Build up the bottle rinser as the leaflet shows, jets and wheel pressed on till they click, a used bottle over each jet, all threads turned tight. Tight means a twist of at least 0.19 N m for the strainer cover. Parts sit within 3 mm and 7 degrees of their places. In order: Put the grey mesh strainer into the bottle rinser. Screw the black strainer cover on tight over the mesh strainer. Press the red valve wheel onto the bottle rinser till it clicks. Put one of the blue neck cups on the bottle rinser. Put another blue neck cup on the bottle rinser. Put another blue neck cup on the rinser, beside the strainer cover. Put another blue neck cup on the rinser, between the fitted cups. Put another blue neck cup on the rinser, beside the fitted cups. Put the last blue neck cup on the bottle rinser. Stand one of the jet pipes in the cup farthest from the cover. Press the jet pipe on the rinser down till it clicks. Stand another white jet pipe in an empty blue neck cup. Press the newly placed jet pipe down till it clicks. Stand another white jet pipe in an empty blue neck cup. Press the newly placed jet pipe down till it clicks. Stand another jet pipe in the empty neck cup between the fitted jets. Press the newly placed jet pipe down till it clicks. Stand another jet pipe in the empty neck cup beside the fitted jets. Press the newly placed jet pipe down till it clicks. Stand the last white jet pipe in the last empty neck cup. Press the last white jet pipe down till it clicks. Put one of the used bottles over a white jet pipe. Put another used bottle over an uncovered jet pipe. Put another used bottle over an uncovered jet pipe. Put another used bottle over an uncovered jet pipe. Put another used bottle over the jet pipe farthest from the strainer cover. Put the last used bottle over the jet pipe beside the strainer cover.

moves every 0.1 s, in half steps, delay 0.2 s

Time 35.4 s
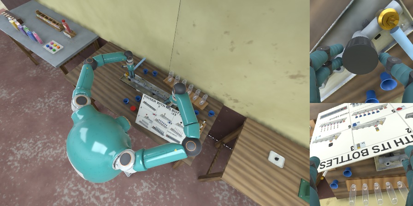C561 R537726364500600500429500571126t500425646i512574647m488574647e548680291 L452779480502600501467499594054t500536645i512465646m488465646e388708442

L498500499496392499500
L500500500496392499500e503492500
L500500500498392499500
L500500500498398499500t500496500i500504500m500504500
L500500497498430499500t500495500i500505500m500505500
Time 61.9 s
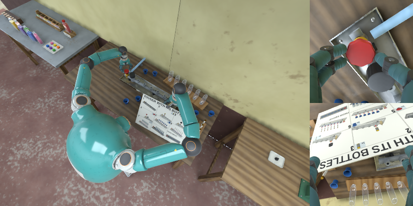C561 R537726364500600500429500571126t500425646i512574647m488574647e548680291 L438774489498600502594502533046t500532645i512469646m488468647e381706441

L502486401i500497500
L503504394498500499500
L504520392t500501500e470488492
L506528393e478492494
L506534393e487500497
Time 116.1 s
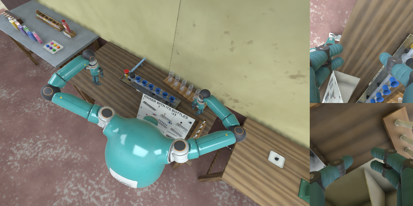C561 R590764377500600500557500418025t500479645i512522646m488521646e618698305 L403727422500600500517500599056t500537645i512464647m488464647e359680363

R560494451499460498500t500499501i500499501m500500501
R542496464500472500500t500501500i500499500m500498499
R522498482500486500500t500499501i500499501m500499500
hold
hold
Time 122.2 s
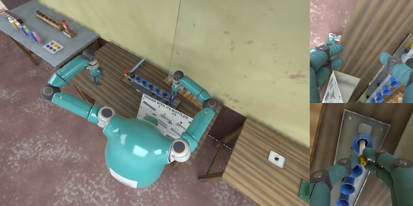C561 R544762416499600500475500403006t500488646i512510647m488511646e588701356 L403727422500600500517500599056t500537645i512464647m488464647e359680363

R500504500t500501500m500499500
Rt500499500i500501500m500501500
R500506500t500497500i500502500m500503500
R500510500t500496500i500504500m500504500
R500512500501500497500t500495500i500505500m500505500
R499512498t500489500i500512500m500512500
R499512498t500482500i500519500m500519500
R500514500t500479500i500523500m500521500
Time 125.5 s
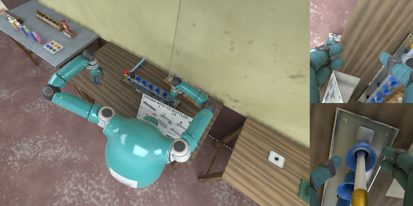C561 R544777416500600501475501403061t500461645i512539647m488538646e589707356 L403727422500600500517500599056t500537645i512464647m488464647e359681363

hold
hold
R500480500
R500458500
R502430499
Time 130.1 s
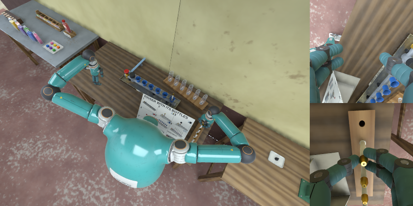C561 R600771355500600500583500444006t500489645i512511646m488512646e619694285 L403727423500600500517500599056t500537645i512464647m488464647e359681363

R500396500
R497396504
R479418520498510501500
R459436542500518500500
R441470560498526501500
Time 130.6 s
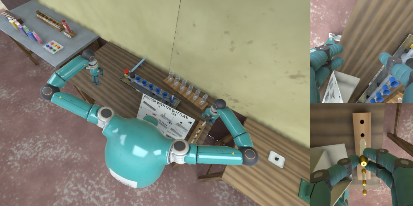C561 R599747356500600501582500443006t500489645i512511646m488512646e617688284 L403727422500600500517500599056t500537645i512464647m488464647e359680363

R427496572498532501500e500506599
R424508578500536500500e491504608
R423510577500536500500e484508608
R424506574502534499500e476504601
R428510569500532500500e471504592
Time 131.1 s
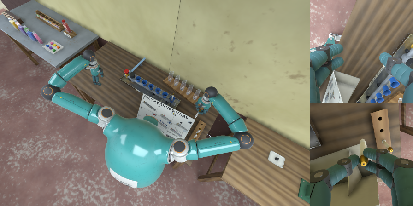C561 R582742373500600500564500423006t500489645i512511646m488512646e616689310 L404727423500600500517500599056t500537645i512464647m488464647e359681363

R443510555500526500500e473504573
R461506538502518499500
R481504519503510501500
hold
hold
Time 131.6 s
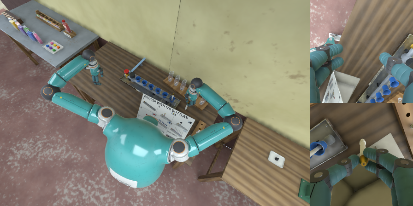C561 R566744388501600500544500410006t500489645i512511646m488512646e609690327 L403727423500600500517500599056t500537645i512464647m488464647e359680363

hold
hold
B500502499
B501506497
B501511496
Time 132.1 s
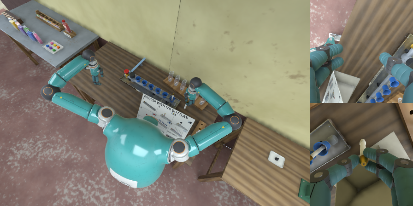C561 R566744388500600501543501410006t500489645i512511646m488512646e609690327 L403727423500600500517500599056t500537645i512464647m488464647e359680363

B502515494
B502519493
B502523491
B503526489
B503529488
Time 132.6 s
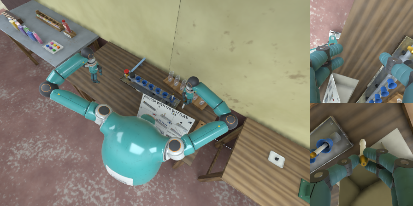C561 R561744390500600501541501409006t500489645i512511646m488512646e602690328 L399727429500600500519500598056t500537645i512464647m488464647e353680370

B504532487
B504535487
B504536486
B504537485
B504538485
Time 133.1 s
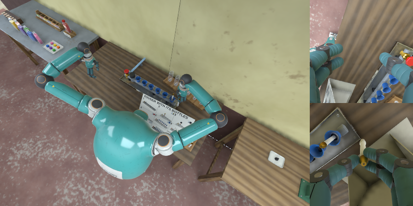C561 R550744395500600501537501407006t500489645i512511646m488512646e588690331 L390727442500600500524500597056t500537645i512464647m488464647e341680386

B504539485
B504538485
B505537485
B504536485
B504534486
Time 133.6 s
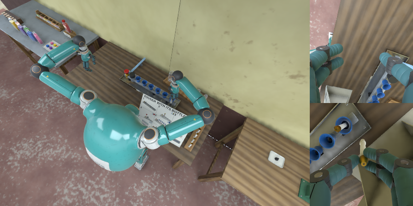C561 R537743402500600501532501405006t500489645i512511646m488512646e572690336 L379727457500600500529500596056t500537645i512464647m488464647e328680404

B504532487
B503529489
B503526490
B502522491
B502519492
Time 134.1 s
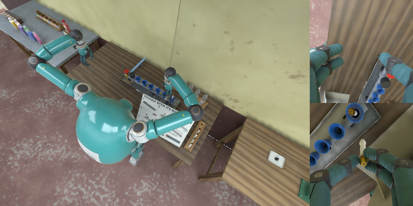C561 R527744408500600501527501404006t500489645i512511646m488512646e559690340 L372727471500600500534500594056t500537645i512464647m488464647e319680420

B502515494
B501511496
B500506497
hold
hold
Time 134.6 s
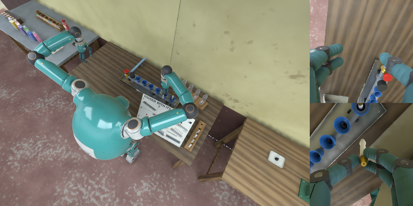C561 R522744411500600501525501403006t500489645i512511646m488512646e553690342 L369727477500600500536500593056t500537645i512464647m488464647e315680427

hold
hold
hold
hold
hold
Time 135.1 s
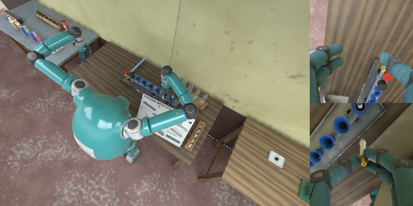C561 R523744410500600501525501403006t500489645i512511646m488512646e553690342 L370727476500600500536500593056t500537645i512464647m488464647e315680427

R490500513500506500500
R480502529500512500500
R465504549500518500500
R456504564500524500500
R450504574500528500500
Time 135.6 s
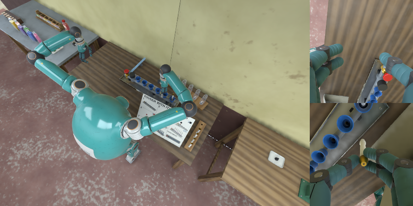C561 R519744416500600501517501401006t500489645i512511646m488512646e551690349 L370727476500600500536500593056t500537645i512464647m488464647e315680427

R448506578500530500500
R445506578500530500500
R445506578500530500500
R450506574502528499500
R455508568502526499500
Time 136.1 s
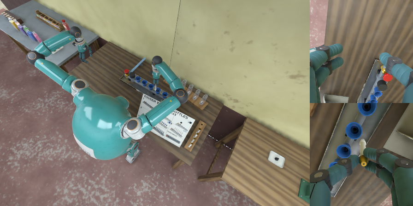C561 R504745437500600500490500401006t500489645i512511646m488512646e539691371 L370727476500600500536500593056t500537645i512464647m488464647e315680427

R465510552500520500500
R475512536501514502500
R488512517
R497510505
R500506500
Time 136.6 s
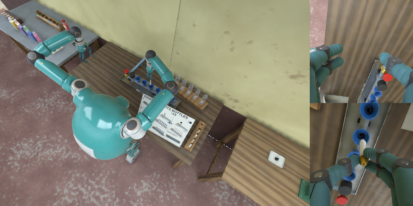C561 R496748449500600500474500403006t500489645i512511646m488512646e529693382 L370727476500600500536500593056t500537645i512464647m488464647e315680427

hold
hold
R507518499
R513534497499500498500
R510538497
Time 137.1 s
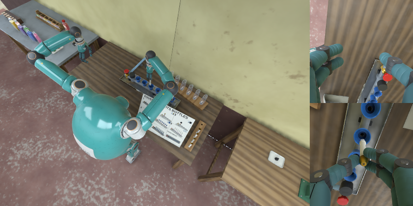C561 R497750449500600500474500403006t500489645i512511646m488512646e529694382 L370727476500600500536500593056t500537645i512464647m488464647e315680427

R504530499
R500522500
R500518500
R500520500
R500522500
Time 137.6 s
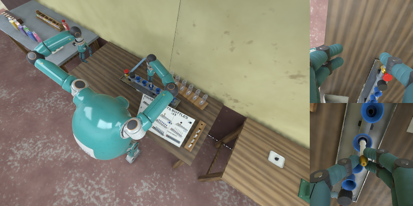C561 R498758449500600500474500403006t500489645i512511646m488512646e530698382 L370727476500600500536500593056t500537645i512464647m488464647e315680427

R500520500
R500518500
hold
hold
hold
